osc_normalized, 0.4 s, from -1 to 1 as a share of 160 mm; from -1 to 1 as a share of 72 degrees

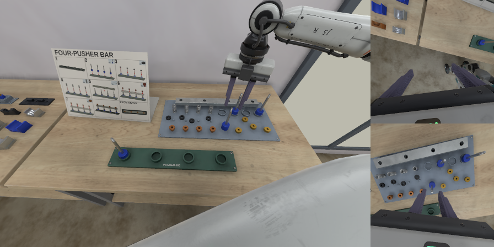R 435 -327 148, 0 0 -100, -67 -74 0, 40. L 392 442 257, 0 0 -100, 0 -100 0, 128. Base. Head -20 50. Camera 142 -26 480, 60 -22 -77, -34 -94 0

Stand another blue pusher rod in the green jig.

[0.003, 0.003, -0.317, 0.000, 0.000, 0.000, 0.37, 0.000, 0.000, 0.000, 0.000, 0.000, 0.000, -1.00, 0.000, 0.000, 0.000, 0.000, 0.000]
